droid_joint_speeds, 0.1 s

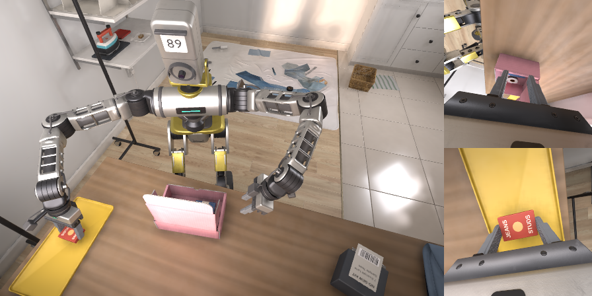R joints 91 68 -90 89 -100 79 42, 505 -425 40, 24 -9 -97, -34 -94 0, 69. L joints 123 45 -125 85 -37 73 103, 476 185 136, -10 -49 -86, 98 -20 -1, 40. Torso joints 245. Base. Camera 834 91 850, -65 3 -76, 5 100 0

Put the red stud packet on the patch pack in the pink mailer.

[0.16, 0.06, 0.13, 0.52, 0.05, 0.33, 0.32, 0.46, 0.00, 0.00, 0.00, 0.00, 0.00, 0.00, 0.00, 0.64, 0.000, 0.000, 0.000, 0.00]
